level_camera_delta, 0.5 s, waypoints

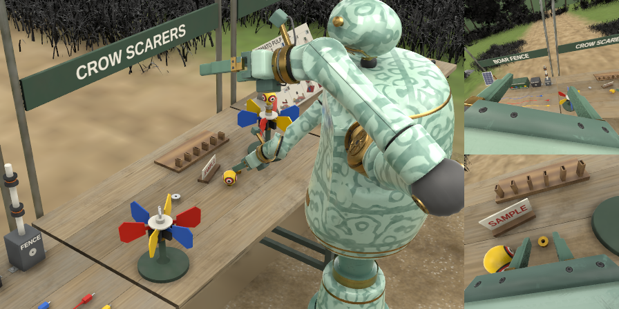R 29 1187 1939, -62 64 46, 60 1 80, 44. L -13 485 1130, -82 32 47, 57 42 71, 110. Base. Camera 1221, 0 51 86, 100 0 0

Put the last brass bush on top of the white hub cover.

R494517505501500500489 L500500500 B500500500
